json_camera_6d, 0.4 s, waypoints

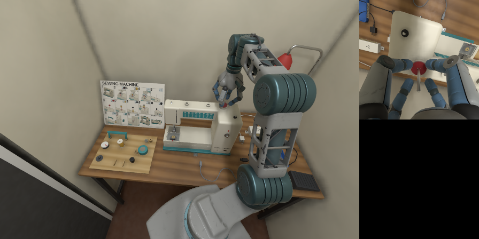R 221 -96 743, 0 67 74, -81 -43 39, 43, tips 0 -31 158, 31 0 158, 0 31 158, -31 0 158. Base. Head -26 47. Camera 1532, 0 -68 -74
{"arm": {"position": [0.221, -0.096, 0.743], "rotation": [-0.580, 0.602, -0.549, -0.815, -0.428, 0.392], "gripper": 0.043, "thumb": [0.000, -0.031, 0.158], "index": [0.031, 0.000, 0.158], "middle": [0.000, 0.031, 0.158], "ring": [-0.031, 0.000, 0.158]}, "base": [0.000, 0.000, 0.000], "head": [-0.455, 0.826]}

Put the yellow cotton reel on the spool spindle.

{"arm": {"position": [0.198, -0.139, 0.693], "rotation": [-0.550, 0.640, -0.537, -0.835, -0.426, 0.349], "gripper": 0.044, "thumb": [0.000, -0.031, 0.158], "index": [0.031, 0.000, 0.158], "middle": [0.000, 0.031, 0.157], "ring": [-0.031, 0.000, 0.158]}, "base": [0.000, 0.000, 0.000], "head": [-0.455, 0.826]}
